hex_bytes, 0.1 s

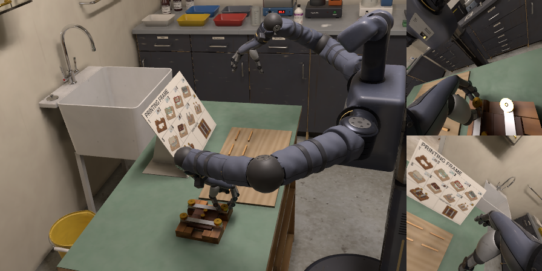R 126 674 1695, 0 100 0, -93 0 37, 96, tips 15 -12 123, 21 106 124, 4 106 125, -13 107 122, -28 104 102. L -8 908 1123, 0 100 0, -98 0 -21, 23, tips 14 -28 124, 24 -65 125, 6 -66 125, -11 -43 56, -22 -42 51. Base. Camera 966, -4 50 87, 100 8 0

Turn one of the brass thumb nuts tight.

8008008008008008000008008008008008008008008008008008008008008008008008008007FE80256AAC280C8168008007E77FF8007E87FF7FD818828806814831800800800
